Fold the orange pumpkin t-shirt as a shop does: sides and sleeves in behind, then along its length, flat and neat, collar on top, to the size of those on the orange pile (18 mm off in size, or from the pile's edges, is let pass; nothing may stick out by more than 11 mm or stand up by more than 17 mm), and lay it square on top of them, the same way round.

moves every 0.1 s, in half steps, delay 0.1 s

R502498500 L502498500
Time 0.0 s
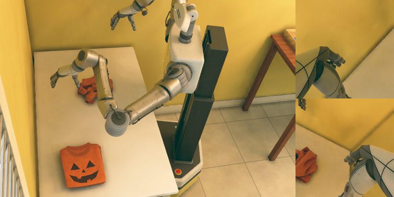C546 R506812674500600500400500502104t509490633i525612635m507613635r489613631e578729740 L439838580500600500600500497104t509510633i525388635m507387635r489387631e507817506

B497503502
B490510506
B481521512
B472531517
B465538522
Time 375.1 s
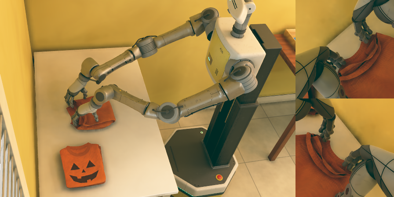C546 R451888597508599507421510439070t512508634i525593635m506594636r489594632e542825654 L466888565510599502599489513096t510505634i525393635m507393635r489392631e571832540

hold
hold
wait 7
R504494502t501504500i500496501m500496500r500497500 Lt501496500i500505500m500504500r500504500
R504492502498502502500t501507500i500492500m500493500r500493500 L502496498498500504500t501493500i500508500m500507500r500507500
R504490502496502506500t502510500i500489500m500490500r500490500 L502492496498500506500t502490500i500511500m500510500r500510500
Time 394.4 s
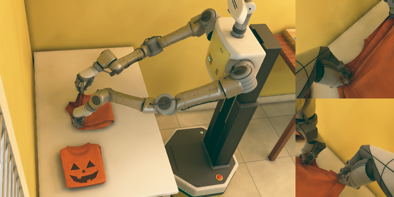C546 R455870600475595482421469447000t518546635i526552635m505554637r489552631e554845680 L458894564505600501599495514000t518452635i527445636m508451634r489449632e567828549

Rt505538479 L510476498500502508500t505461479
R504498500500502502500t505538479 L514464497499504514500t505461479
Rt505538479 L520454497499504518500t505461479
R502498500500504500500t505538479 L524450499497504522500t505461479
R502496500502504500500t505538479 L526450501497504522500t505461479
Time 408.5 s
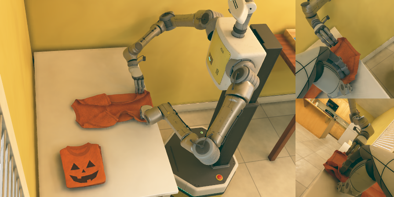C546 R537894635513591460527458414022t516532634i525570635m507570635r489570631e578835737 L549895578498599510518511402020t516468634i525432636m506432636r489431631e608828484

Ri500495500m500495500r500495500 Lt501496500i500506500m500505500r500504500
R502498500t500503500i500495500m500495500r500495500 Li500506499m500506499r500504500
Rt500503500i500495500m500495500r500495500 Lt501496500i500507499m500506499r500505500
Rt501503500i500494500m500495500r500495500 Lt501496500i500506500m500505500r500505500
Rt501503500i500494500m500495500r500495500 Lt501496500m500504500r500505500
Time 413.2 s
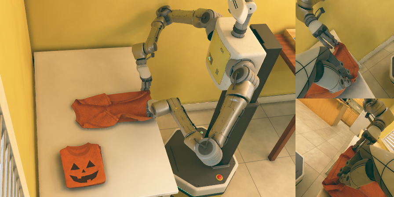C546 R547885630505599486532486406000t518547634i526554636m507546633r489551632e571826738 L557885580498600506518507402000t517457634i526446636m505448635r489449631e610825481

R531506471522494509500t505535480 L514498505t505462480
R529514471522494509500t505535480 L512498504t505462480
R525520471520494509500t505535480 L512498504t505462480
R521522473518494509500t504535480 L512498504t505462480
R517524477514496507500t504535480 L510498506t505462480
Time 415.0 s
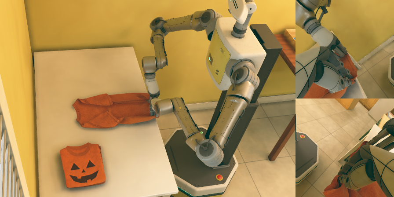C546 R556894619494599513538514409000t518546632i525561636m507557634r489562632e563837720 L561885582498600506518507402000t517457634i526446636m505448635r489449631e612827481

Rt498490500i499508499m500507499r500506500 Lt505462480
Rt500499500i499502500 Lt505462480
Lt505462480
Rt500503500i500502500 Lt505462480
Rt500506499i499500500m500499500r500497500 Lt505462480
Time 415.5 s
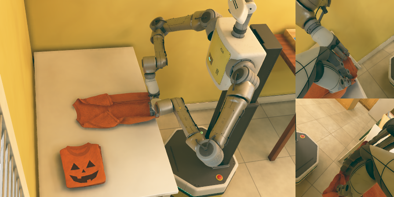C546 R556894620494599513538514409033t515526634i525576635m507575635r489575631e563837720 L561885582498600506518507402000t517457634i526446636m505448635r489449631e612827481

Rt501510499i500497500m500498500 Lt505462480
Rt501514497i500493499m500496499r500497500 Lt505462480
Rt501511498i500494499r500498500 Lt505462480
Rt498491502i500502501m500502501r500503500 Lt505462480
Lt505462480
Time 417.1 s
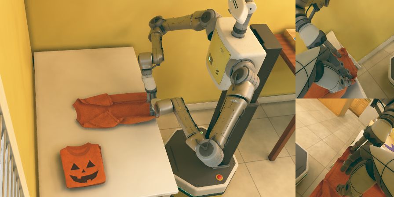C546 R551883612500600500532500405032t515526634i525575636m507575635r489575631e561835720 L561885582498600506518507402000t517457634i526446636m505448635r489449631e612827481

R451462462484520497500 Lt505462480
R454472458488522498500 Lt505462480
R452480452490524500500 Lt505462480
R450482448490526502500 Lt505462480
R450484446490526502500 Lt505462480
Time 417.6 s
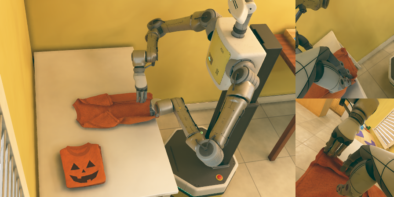C546 R538875601502599488513488402032t515526634i525575636m507575635r489575631e559836715 L561885582498600506518507402000t517457634i526446636m505448635r489449631e612827481

R450488446490526500500 Lt505462480
R448492446490526500500 Lt505462480
R448496448492526502500 Lt505462480
R446500450492524504500 Lt505462480
R448506454492522504500 Lt505462480
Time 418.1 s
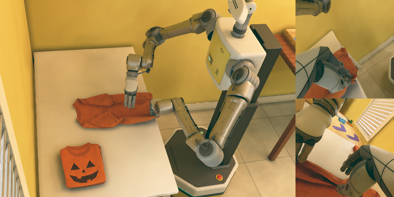C546 R523873586499598480490480403032t515526634i525575636m507575635r489575631e557842702 L561885582498600506518507402000t517457634i526446636m505448635r489449631e612827481

R450510460494520504500 Lt505462480
R457512466496518504500 Lt505462480
R467512475496514504500 Lt505462480
R479508485496510502500 Lt505462480
R492504494 Lt505462480
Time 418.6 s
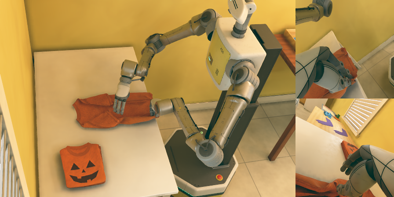C546 R511876577494597476475475406032t515526634i525575636m507575635r489575631e557847691 L561885582498600506518507402000t517457634i526446636m505448635r489449631e612827481

R500500500 Lt505462480
Lt505462480
Lt505462480
Lt505462480
Lt505462480
R494500504502498500500 Lt505462480
R482500507502494500500 Lt505462480
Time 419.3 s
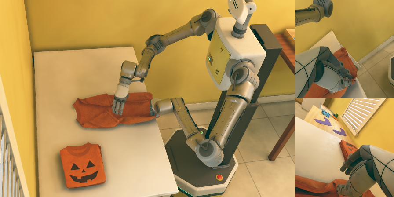C546 R511876576494597475474475407032t515526634i525575636m507575635r489575631e558847690 L561885582498600506518507402000t517457634i526446636m505448635r489449631e612827481

R468504509504490500500 Lt505462480
R459508512504488500500 Lt505462480
R455510512506486500500 Lt505462480
R455512512506486500500 Lt505462480
R456514510506486500500 Lt505462480
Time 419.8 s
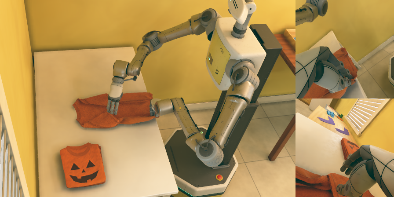C546 R502879578496598479483478404032t515526634i525575636m507575635r489575631e551840689 L561885582498600506518507402000t517457634i526446636m505448635r489449631e612827481

R458518510506486500500 Lt505462480
R460520508506486500500 Lt505462480
R462522506504488500500 Lt505462480
R464526505504488500500 Lt505462480
R466532505506490500500 Lt505462480
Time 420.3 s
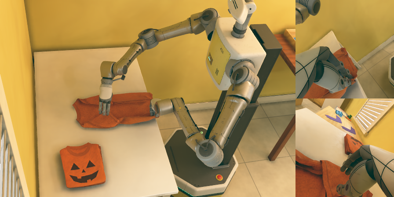C546 R490884580499599483495483402032t515526634i525575636m507575635r489575631e545832682 L561885582498600506518507402000t517457634i526446636m505448635r489449631e612827481

R478532503504494500500 Lt505462480
R492532504502496500500 Lt505462480
R500528502 Lt505462480
R502522502 Lt505462480
R504512500 Lt505462480
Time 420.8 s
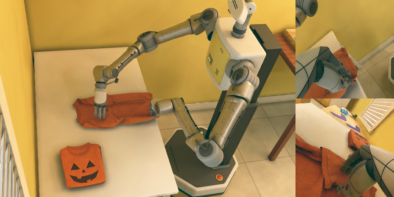C546 R485893581500599486501486401032t515526634i525575636m507575635r489575631e544831674 L561885582498600506518507402000t517457634i526446636m505448635r489449631e612827481

Lt505462480
R502500502 Lt505462480
Lt505462480
R502500502i500498500m500499500r500499500 Lt505462480
Rt501503500i500495500m500496500r500496500 Lt505462480
R502502502t501504501i500494500m500495500r500495500 Lt505462480
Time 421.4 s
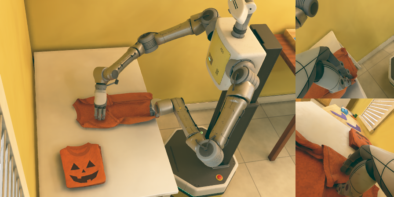C546 R485895581500599486501486401031t515527634i525574636m507574635r489575631e544832673 L561885582498600506518507402000t517457634i526446636m505448635r489449631e612827481

Ri500494500m500495500r500495500 Lt505462480
Rt501504500i500493500m500495500r500495500 Lt505462480
Rt501505500i500493500m500495500r500495500 Lt505462480
Rt501506500i500493500m500495500r500495500 Lt505462480
Ri500493499m500494500r500494500 Lt505462480
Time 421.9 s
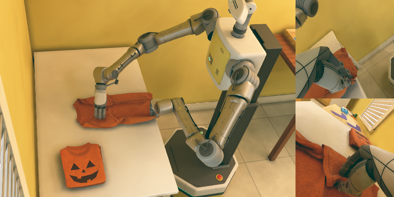C546 R485895581500599486501486401016t516533634i525564636m507566636r489567632e544832673 L561885582498600506518507402000t517457634i526446636m505448635r489449631e612827481

Rt501505500i500493499m500494500r500494500 Lt505462480
Rt501505500i500493500m500494500r500494500 Lt505462480
Rt501506500i500495500m500494500r500494500 Lt505462480
Rt501506500i500494499m500494500r500494500 Lt505462480
Rt501507499m500494499r500494500 Lt505462480
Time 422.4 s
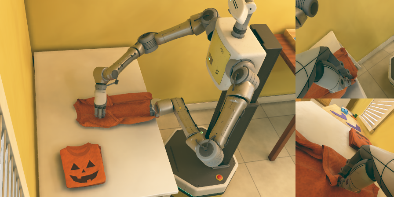C546 R485895581500599486501486401002t517539635i525555636m507558636r489557632e544832673 L561885582498600506518507402000t517457634i526446636m505448635r489449631e612827481

Rt501506499m500493499r500495500 Lt505462480
Rt502519494i497490496m499493497 Lt505462480
Rt504533486i495483492m498490494 Lt505462480
Rt506542478i493477488m498487492 Lt505462480
Rt506541479 Lt505462480
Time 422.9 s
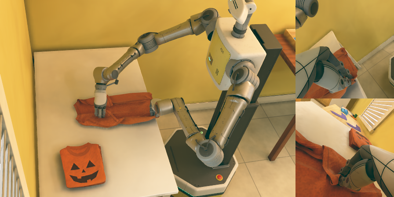C546 R485895581500599486501486401000t517541635i525554636m506555636r489552632e544832673 L561885582498600506518507402000t517457634i526446636m505448635r489449631e612827481

Rt505540479 Lt505462480
Rt505539479 Lt505462480
Rt505539480 Lt505462480
Rt505539480 Lt505462480
Rt505539480 Lt505462480
Rt505539480 Lt505462480
R502496504t505539480 Lt505462480
R500488508496500500500t505539480 Lt505462480
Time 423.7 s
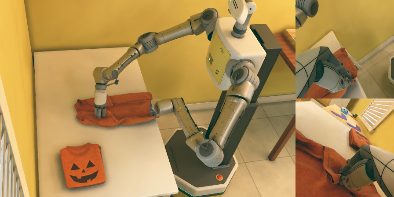C546 R485895581500599486501486401000t517542635i526554636m504554635r489551632e544832673 L561885582498600506518507402000t517457634i526446636m505448635r489449631e612827481

R500480510494500500500t505539480 Lt505462480
R500478510494500500500t505539480 Lt505462480
R500478510494502500500t505539480 Lt505462480
R498478510494502500500t505539480 Lt505462480
R500482508494500500500t505539480 Lt505462480
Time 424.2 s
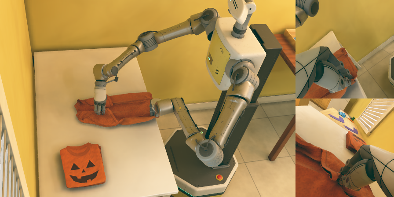C546 R484890583500598481500481402000t517543635i526554636m504554635r489551632e544832676 L561885582498600506518507402000t517457634i526446636m505448635r489449631e612827481

Rt505538480 Lt505462480
Rt505538480 Lt505462480
R502498500t505538480 Lt505462480
Rt505538480 Lt505462480
R502500500t505538480 Lt505462480
R504508496502500500500t505538480 Lt505462480
R504514494504500500500t505538480 Lt505462480
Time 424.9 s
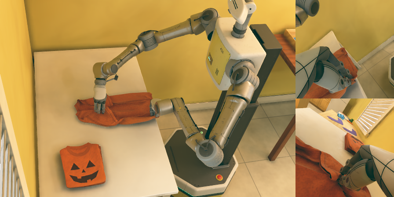C546 R484889583500598479501479402000t517543635i526554636m504554635r489551632e544832678 L561885582498600506518507402000t517457634i526446636m505448635r489449631e612827481

R504516492506500500500t505538480 Lt505462480
R506516494506500500500t505538480 Lt505462480
R506516494506500500500t505538480 Lt505462480
R504514494t505538480 Lt505462480
R504506496502500502500t505538480 Lt505462480
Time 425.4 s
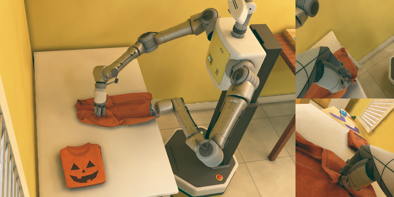C546 R485894582500599484501484401000t517543635i526554636m504554635r489551632e544833674 L561885582498600506518507402000t517457634i526446636m505448635r489449631e612827481

Rt505538480 Lt505462480
Rt505538480 Lt505462480
R502500502t505538480 Lt505462480
Rt505537481i493478489m502489494r500501500 Lt505462480
Rt502521490i497491496m502499498r500503499 Lt505462480
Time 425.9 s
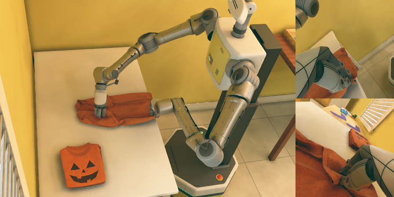C546 R485895581500599485501485401000t517543635i526554636m504554635r489551632e544833673 L561885582498600506518507402000t517457634i526446636m505448635r489449631e612827481

Rt498495498i499511500m502516501r500520501 Lt505462480
Rt497481500i500523501m500521500r500525501 Lt505462480
Rt496478500i500523499m500518499 Lt505462480
Rt497482501i499517499m500512500r500509499 Lt505462480
Rt498487500i499505499m500505500r500504499 Lt505462480
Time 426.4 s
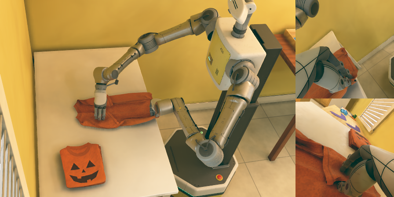C546 R485895581500599485501485401031t515528634i526576636m506575635r489576632e544833673 L561885582498600506518507402000t517457634i526446636m505448635r489449631e612827481

Lt505462480
Rt499492500 Lt505462480
Ri500499500 Lt505462480
Rt500499501m500499500r500498500 Lt505462480
Rt500509500i500496500m500498500r500495500 Lt505462480
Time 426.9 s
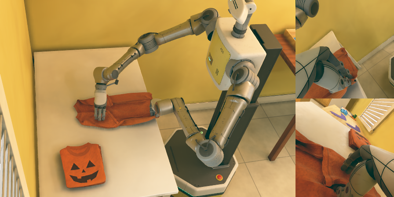C546 R485895581500599485501485401041t514521633i525578635m506578635r489579631e544833673 L561885582498600506518507402000t517457634i526446636m505448635r489449631e612827481

Rt501517498i499492499m500496499 Lt505462480
Rt502520496i499490498m500495498 Lt505462480
Rt501512498m500495499r500496500 Lt505462480
Rt499502500i500498500r500495500 Lt505462480
Rt498495502i501502501m500498501 Lt505462480
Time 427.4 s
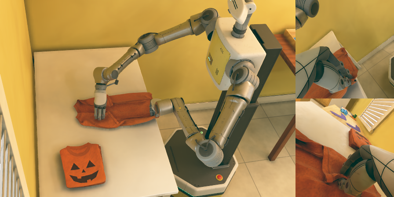C546 R485895581500599485501485401014t517540631i524568633m506572634r489572631e544833673 L561885582498600506518507402000t517457634i526446636m505448635r489449631e612827481

Rt498494502r500496500 Lt505462480
Rm500499501 Lt505462480
Rt499497501r500497500 Lt505462480
Rt499497501i500500501m500499500 Lt505462480
Lt505462480
Rr500499500 Lt505462480
Rm500499500 Lt505462480
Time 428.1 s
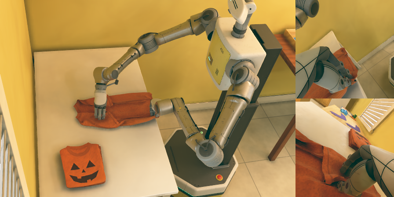C546 R485895581500599485501485401021t516533634i525570635m506570635r489566631e544833673 L561885582498600506518507402000t517457634i526446636m505448635r489449631e612827481

Rr500499500 Lt505462480
Lt505462480
Lt505462480
R504496502 Lt505462480
R506490504498504500500 Lt505462480
R508484506496508500500 Lt505462480
R512474510496510500500t500499500m500501500r500502500 Lt505462480
R516468511494512500500t499495500i500504500m500505500r500510500 Lt505462480
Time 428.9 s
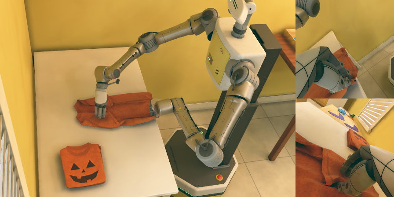C546 R486893582499599483497483401022t515532634i525570635m506569635r489565631e545833676 L561885582498600506518507402000t517457634i526446636m505448635r489449631e612827481

R514468513494512500500t499492500i500507500m500508500r500510500e505500536 Lt505462480
R514474511496510500500t499493500i500507500m500507500r500511500 Lt505462480
R510478506496508500500 Lt505462480
R508484504496506500500 Lt505462480
Lt505462480
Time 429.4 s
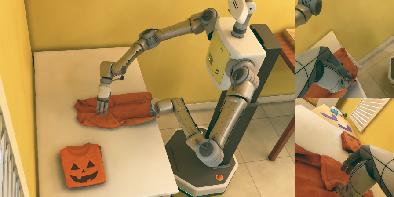C546 R489886584497598480488480403038t514524634i525578635m506578635r489578631e546834685 L561885582498600506518507402000t517457634i526446636m505448635r489449631e612827481

Lt505462480
Lt505462480
Lt505462480
R502498502498500500500t500502500i500498500m500498500r500497500 Lt505462480
R502498506492498500500t501505500i500495500m500496500r500495500 Lt505462480
R500500510484494501500i500495500m500496500r500495500 Lt505462480
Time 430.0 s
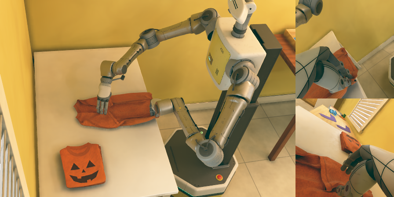C546 R489885584498597478487478403036t514524634i525577635m506577635r489577631e547835686 L561885582498600506518507402000t517457634i526446636m505448635r489449631e612827481

R498504512476490501500t501504500i500496500m500496500r500496500 Lt505462480
R498506512470490501500t500506499i500497499m500499500 Lt505462480
R498508510468490503500t500499500i500499500r500499500 Lt505462480
R498510508468488503500t500499500 Lt505462480
R498514504468488503500t500507498i500496499m500497499 Lt505462480
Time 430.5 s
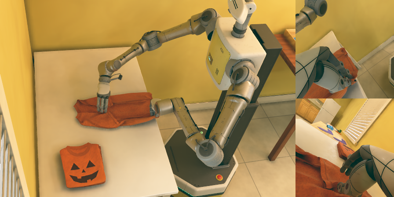C546 R488887585499589455496455411026t515530634i525572635m506573635r489572631e551840688 L561885582498600506518507402000t517457634i526446636m505448635r489449631e612827481

R498518502470490501500t500500501i500499500m500498500 Lt505462480
R498522498476492501500t500505499i500497499 Lt505462480
R500520494482494499500t499496501i500503501m500501501 Lt505462480
R503512486490496500500 Lt505462480
R503502482i500502501 Lt505462480
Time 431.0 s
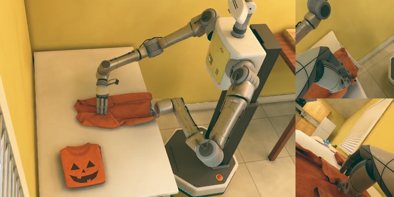C546 R487892584503577436502436423023t516532634i525570635m506572635r489572631e554845679 L561885582498600506518507402000t517457634i526446636m505448635r489449631e612827481

R503498484 Lt505462480
R502498488 Lt505462480
Lt505462480
Lt505462480
Lt505462480
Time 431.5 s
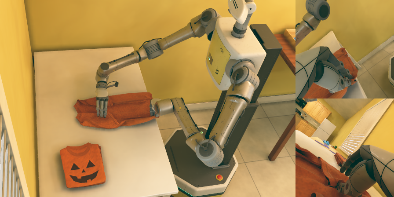C546 R487892580503577436503436423026t515530634i525571636m506572635r489572631e553845674 L561885582498600506518507402000t517457634i526446636m505448635r489449631e612827481

Lt505462480
Lt505462480
Lt505462480
R504496502 Lt505462480
Lt505462480
Lt505462480
Lt505462480
Lt505462480
Ri500498500m500499500r500499500 Lt505462480
R504498496t501504500i500495500m500496500r500495500 Lt505462480
R504500490i500494500m500495500r500495500 Lt505462480
R504500490t501504500i500494500m500495500r500495500 Lt505462480
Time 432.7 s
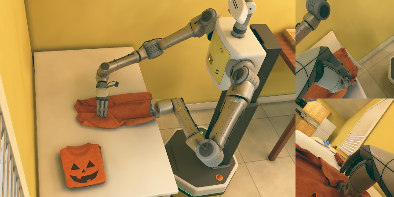C546 R488892580503577436503436423024t515530634i525569636m506571635r489571631e554845675 L561885582498600506518507402000t517457634i526446636m505448635r489449631e612827481

Rt500503501i500494500m500495500r500495500 Lt505462480
Rt500503501i500494500m500495500r500495500 Lt505462480
Rt501504500i500494500m500495500r500495500 Lt505462480
Rt501506500i500493500m500495500r500494500 Lt505462480
Rt501506500i500493500m500495500r500494500 Lt505462480
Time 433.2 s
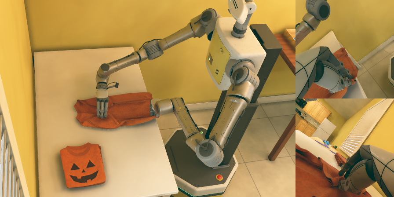C546 R488892579503577436503436423009t516536635i525560636m506563636r489563632e554845673 L561885582498600506518507402000t517457634i526446636m505448635r489449631e612827481

Rt501505500i500493498m500494500r500494500 Lt505462480
Rt501506500m500494500r500494500 Lt505462480
Rt501507500m500494500r500494500 Lt505462480
Rt501506498i499497499m500499499 Lt505462480
Rt503523492i497489496m500495497 Lt505462480
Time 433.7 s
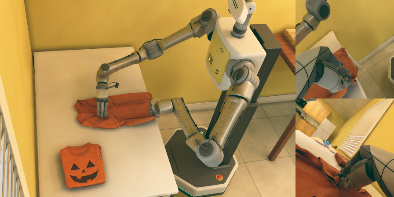C546 R488892579503577436503436423000t517539636i525553635m506554636r489553632e554845673 L561885582498600506518507402000t517457634i526446636m505448635r489449631e612827481

Rt505536484i494482492m499491495 Lt505462480
Rt506544478i493478489m499489494 Lt505462480
Rt506542478i492479489 Lt505462480
Rt506541478 Lt505462480
Rt506541479 Lt505462480
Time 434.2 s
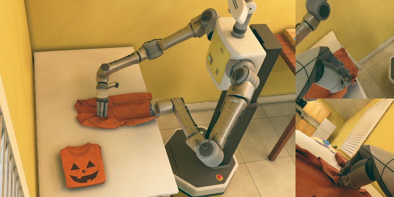C546 R488892579503577436503436423000t517542635i526553635m505550634r489551632e554845673 L561885582498600506518507402000t517457634i526446636m505448635r489449631e612827481

Rt505540479 Lt505462480
Rt505540479 Lt505462480
Rt505540479 Lt505462480
Rt505540479 Lt505462480
Rt505540479 Lt505462480
R500492500t505540479 Lt505462480
R500482500504502500500t505540479 Lt505462480
R498468498510504500500t505540479 Lt505462480
R498456494514506501500t505540479e483478527 Lt505462480
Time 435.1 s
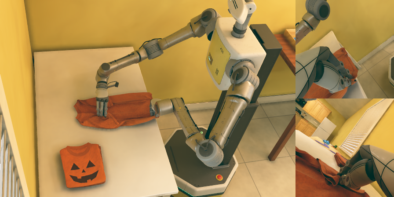C546 R487890578502578438502438422000t517543635i527554636m505550633r489551632e553845674 L561885582498600506518507402000t517457634i526446636m505448635r489449631e612827481

R496448488518506501500t505540479 Lt505462480
R499448482520508501500t505539479 Lt505462480
R499452478520508501500t505539479 Lt505462480
R501456476518508501500t505539479 Lt505462480
R501464476514506501500t505539479 Lt505462480
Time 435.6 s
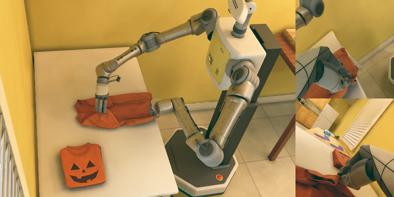C546 R486879575499588452497452412000t517544635i527554636m505550633r489551632e548837681 L561885582498600506518507402000t517457634i526446636m505448635r489449631e612827481

R503472480510506500500t505539479 Lt505462480
R503480486508504500500t505539479 Lt505462480
Rt505539479 Lt505462480
Rt505539479 Lt505462480
Rt505539479 Lt505462480
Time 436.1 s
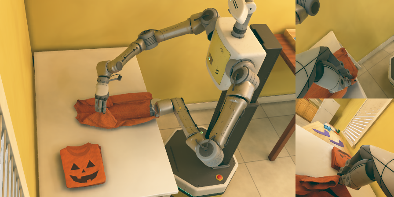C546 R486874571497591459494459409000t517544635i527554636m505550633r489551632e544832680 L561885582498600506518507402000t517457634i526446636m505448635r489449631e612827481

Rt505539479 Lt505462480
Rt505539479 Lt505462480
Rt505539479 Lt505462480
R502498500t505539479 L502500500t505462480
R502498492t505539479 L504502498t505462480
R503498480t505539479 L506502494t505462480
R503498466t505539479 L506504488t505462480
R504498458t505539479 L509506484t505462480
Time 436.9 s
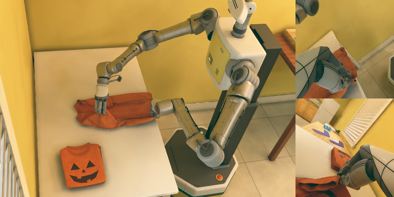C546 R486874568497591459494459409000t517544635i527554636m505550633r489551632e544832678 L562886581498600506518507402000t517457634i526446636m505448635r489449631e613827481

R504498454t505539479 L511508482500502500500t505462480
R504498452t505539479 L511508484t505462480
R504496452t505539479e492486450 L509508486t505462480
R504498454t505539479 L509508484t505462480
R504496454t505539479 L511508484t505462480
